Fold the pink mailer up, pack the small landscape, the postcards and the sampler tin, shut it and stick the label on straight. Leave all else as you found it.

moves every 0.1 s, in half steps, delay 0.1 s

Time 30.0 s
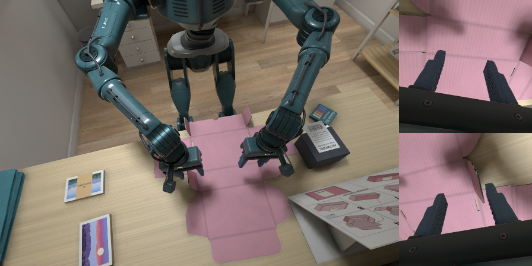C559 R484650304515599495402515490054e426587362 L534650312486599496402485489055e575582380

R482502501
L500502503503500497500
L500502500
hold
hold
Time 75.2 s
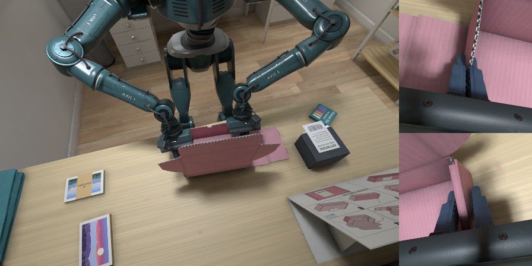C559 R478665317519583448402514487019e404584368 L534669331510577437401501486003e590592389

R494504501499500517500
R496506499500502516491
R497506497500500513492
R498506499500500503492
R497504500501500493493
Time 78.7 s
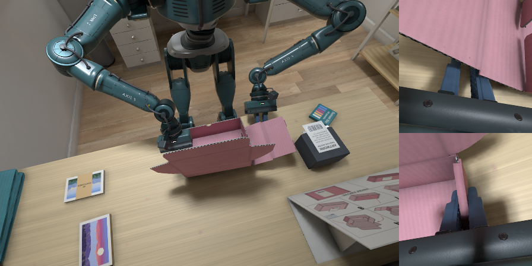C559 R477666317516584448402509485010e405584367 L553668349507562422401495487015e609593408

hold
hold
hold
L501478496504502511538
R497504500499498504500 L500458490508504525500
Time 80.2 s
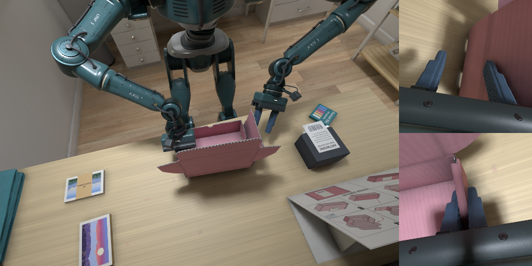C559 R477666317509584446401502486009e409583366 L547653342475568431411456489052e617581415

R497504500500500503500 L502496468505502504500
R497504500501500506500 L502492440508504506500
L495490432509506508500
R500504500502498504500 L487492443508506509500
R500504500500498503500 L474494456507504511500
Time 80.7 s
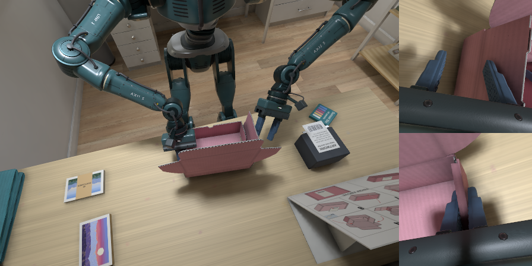C559 R477666317507584446401500487009e410583365 L546651331470570436412453489052e612575407

R500504500500500503500 L463500470506504512500e470488463
L457508483504502511500e474500469
R502504501501498498500 L453514491504502508500e477512471
R500504503501496498500 L451520494503502503500
R500502503503496497500 L454520494501502498500
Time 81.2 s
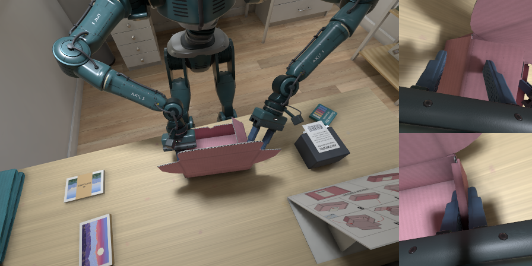C559 R477666317507584446401500488009e410583365 L538652326463570439416446489052e606575401

L471516497
L490508500501500498500
hold
hold
hold
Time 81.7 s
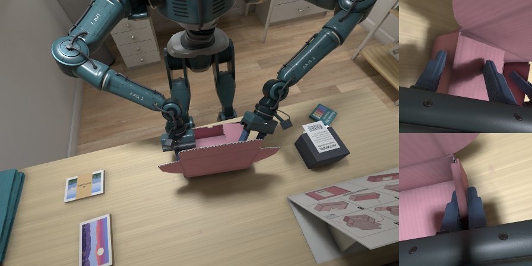C559 R476666317508584446401500487009e409583366 L532655325463571440416447489053e603578397

hold
hold
hold
hold
R503508500501500498507
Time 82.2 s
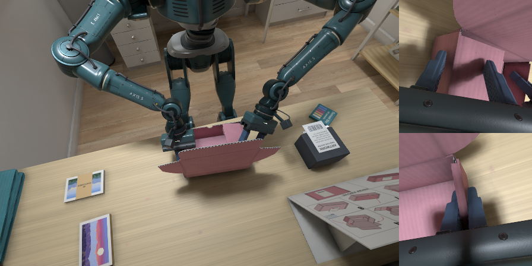C559 R476666317508584446401500486009e409583366 L532655325463571440416447489053e603578397

R503514500
R503522500498500499500
R501526498498500499507
R501530498
R501530498
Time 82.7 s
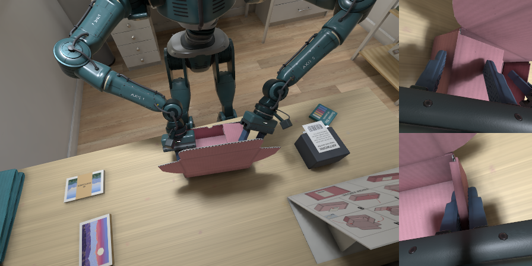C559 R476667317507583444401500487009e409585366 L532655325463571440416447489053e603578397

R500530500
R500532500
R500536500500502500500
R500542500
R500540500
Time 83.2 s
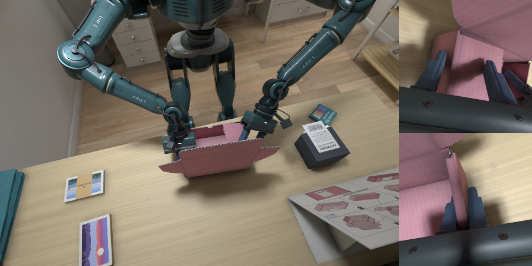C559 R477670316507583445401500487010e410586366 L532655325463571440416447489053e603578397

hold
R500528500e506510499
R498518499
R500510500
R501502498
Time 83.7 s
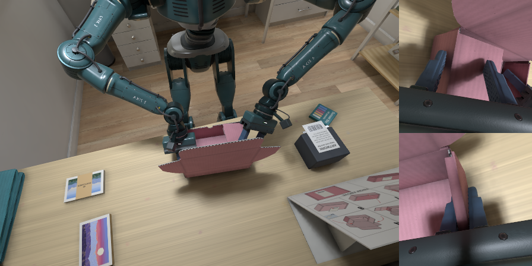C559 R477670317507584446401500487009e411586365 L532655325463571440416447490053e603578397

R501500498496500499500
hold
hold
hold
R501500498496500499490 L503502500500500500477
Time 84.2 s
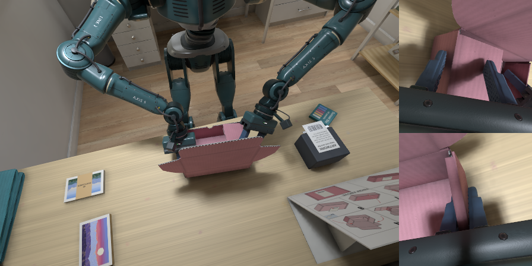C559 R477670317507584446401500487009e411586365 L532655325463571440416447489053e603578397

L508504499501500496500
L513506500501500493500
L511504499
L506506499500500497500
L503510500
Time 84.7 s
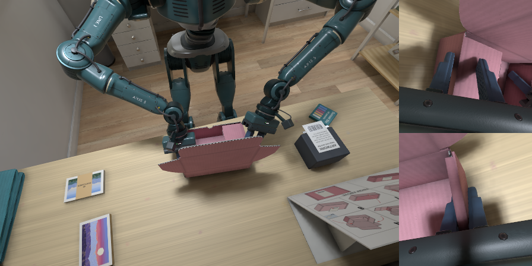C559 R477670317507584446401500487009e411586365 L534655325465572441414449490031e603577397

L502512501501498498500
L502516501
L500516500
L500516500
L500514500
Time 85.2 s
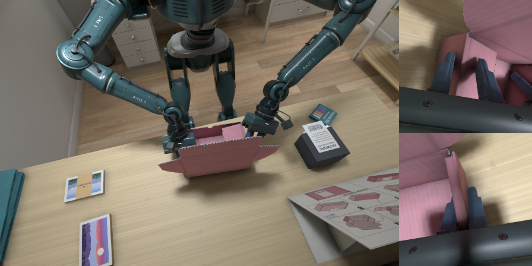C559 R477670317507584446401500487009e411585365 L534657325465572440414450489030e603578397

L500516500
L500518500
L500520500
L500522500503500493500
L499522502503500487500
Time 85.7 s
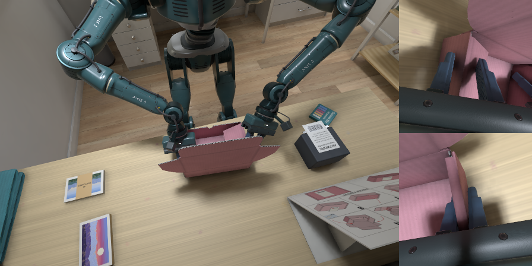C559 R477670317507584446401500487009e411586365 L534659325465572440414450489031e603580397

L497522500503500484500
R500500500500500500500 L501500498502500501500
hold
L501496498499500504500
hold
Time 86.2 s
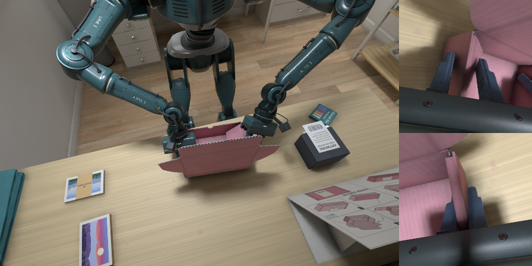C559 R477670317507584447401500488009e411586365 L534660325468574441413453489031e602580396

hold
hold
L498500499500500500490
L497500500
L496502502500500503500
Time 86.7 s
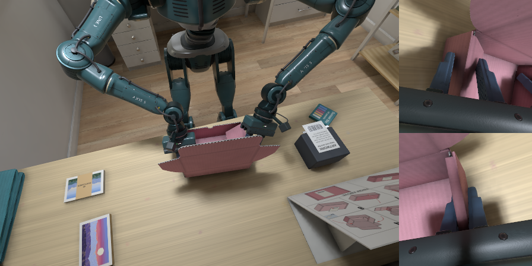C559 R476670317507584447401500488009e410585365 L534660325468574441412453489024e602580396

L495504503500500500500
L494506501501502493500
L494510501503502484496
L494514501503500480500
L494518501503500480500
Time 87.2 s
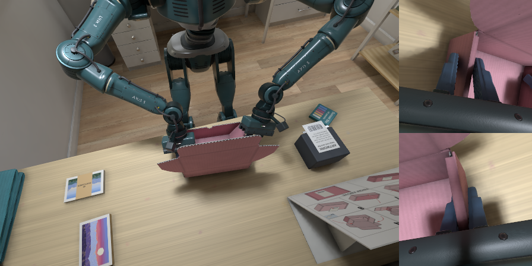C559 R476670317506584447401500488009e410585365 L534661325476577441408462488021e599579394

L494522501503502480500e467488474
L494524501503502480500e464488474
L494524501506500479496e464494474
L496520502504500485490
L496516502
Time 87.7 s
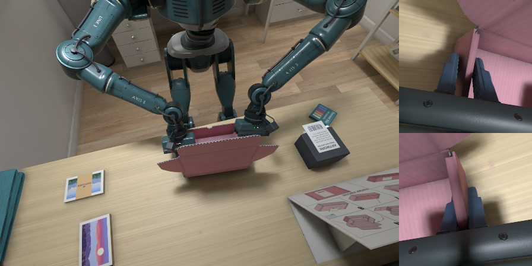C559 R476670317506584447401500488009e410586365 L534663325490581443403478487020e592576389

hold
hold
R501502498500500500500 L501502498500500500500
hold
hold
R500502500
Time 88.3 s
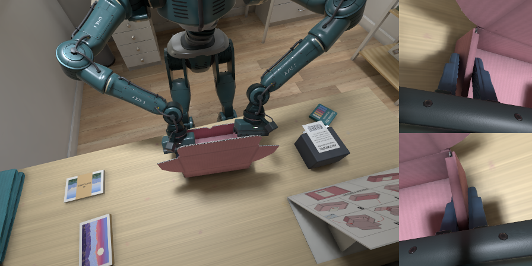C559 R476670317506585447401500488009e410586365 L534663325490581442403479487019e591576388

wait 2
L497504500
L497510500503500500500
L496514502e500510500
L497516503e502514501
Le500512500
hold
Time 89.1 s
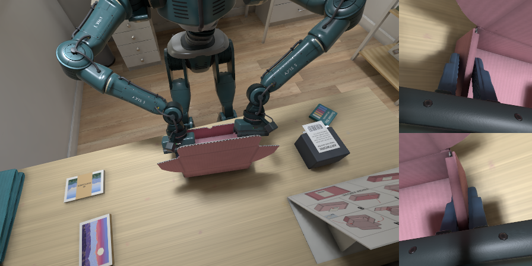C559 R476670317506585447401500488009e410586365 L534663325490581442403479487019e592577388

hold
L500512503506500489500
L503508503508500478500e475496483
L503508503507500469500e469504481
L503508503504500473500e468508485
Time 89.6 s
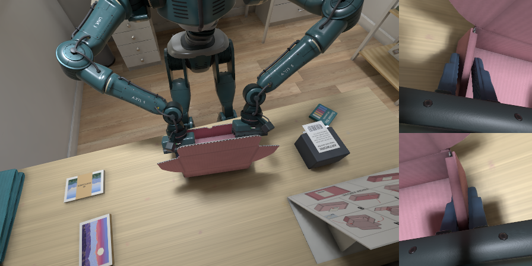C559 R476670317506585447401500488009e410586365 L534663325498583444401489487019e589576387

L503510503503500493500
L505510504501500511500
L503510503502500501490
L503510503504500485500
L503510503505500484500
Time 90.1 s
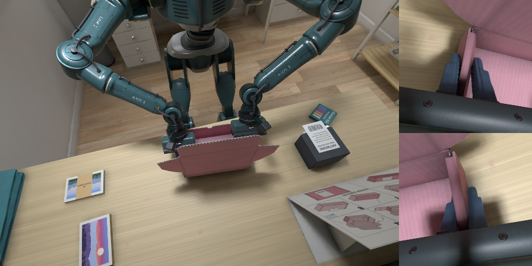C559 R476670317506585447401500488009e410586365 L534663325503583445401494487018e588577386

hold
hold
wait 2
L497510503504500495510
L492512504507500495500
L490518502508500493500
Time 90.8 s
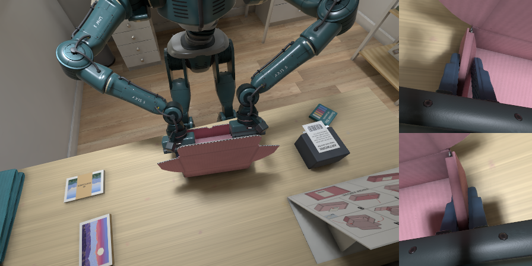C559 R476670317506585447401500488009e410586365 L534663325506584446401498487021e586577385

L496524502511500493500
L499530502511500493497
L500536503511500493500e479512491
L499524502e481506492
L499520502505500497507
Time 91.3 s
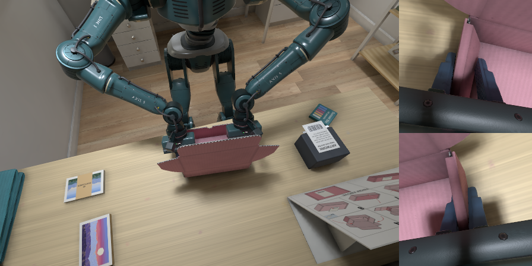C559 R476670317506585447401500488009e410586365 L533668325510588453401504487029e581578383

hold
L500516503
hold
hold
L503512503501500506490
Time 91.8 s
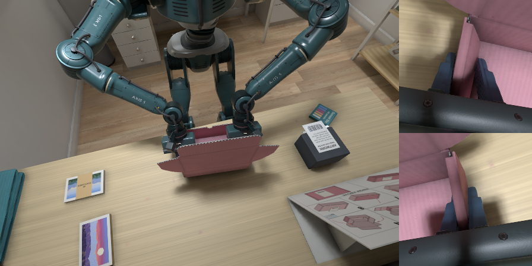C559 R476670317506585447401500488009e411585365 L532668325510588454401504487029e580578382

L507510503500500516500
L510508503499498520490
L509506502499498520490
L507506503500500516490
L504506501501500508491
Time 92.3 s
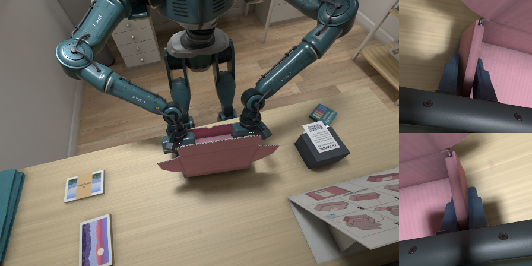C559 R476670317507585447401500487009e410585365 L534668326495588452402487487017e589580387

L502506501501500493492
L502506501503500480492
L502504501504500483492
hold
L502504501501500498493
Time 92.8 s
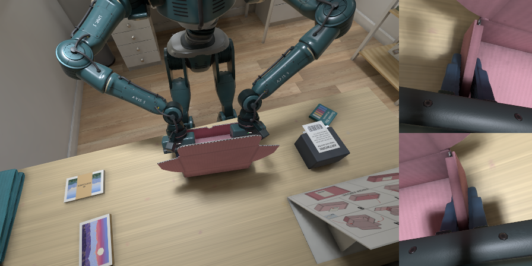C559 R476670317506585447401500487009e410585365 L534668326503588453401497487014e586579385

L502504501500500500493
L500504500500500500494
L499504502500500500495
L498506499500500500497e498496499
L500506497490500497500e493504497
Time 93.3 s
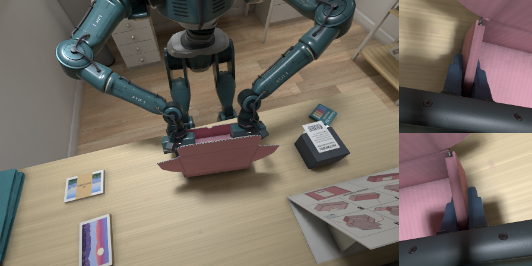C559 R476670317506585447401500487009e410585365 L535668326504588453401498487010e585579384

L501510493481500492500
L501516493484500495500
L498522496
L498528499
L499532502
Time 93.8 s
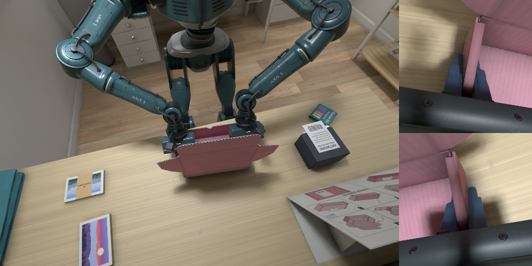C559 R476670317506585447401500488009e411585365 L535670325508583444401501487010e584581384

L499536502
L499542502
hold
hold
L500530500
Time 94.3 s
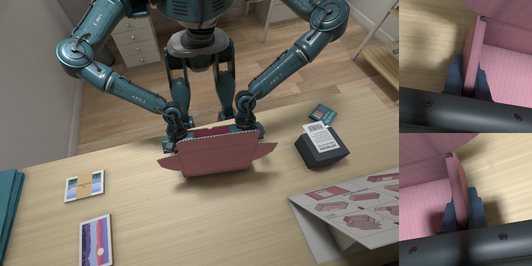C559 R476670317506585447401500488009e411585365 L535670325508583446401501487010e583582384

L500520500
L500510500e498502499
L498502499
L498500499
hold
